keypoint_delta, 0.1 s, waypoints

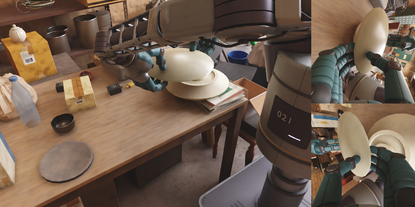R 175 516 1169, -52 64 -56, 43 76 48, 31, tips 0 -25 230, 37 31 235, 0 34 234, -37 33 234. L -8 517 948, 46 64 62, 39 -77 50, 36, tips 0 25 230, 37 -35 235, 0 -38 235, -37 -36 235. Camera 749, -3 58 81, 100 5 0

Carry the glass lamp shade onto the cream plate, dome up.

R596499534493513521484491504t500505498i500491497m500495499r500495499 L542500586513511479520489497t500495499i500508498m500506498r500508498
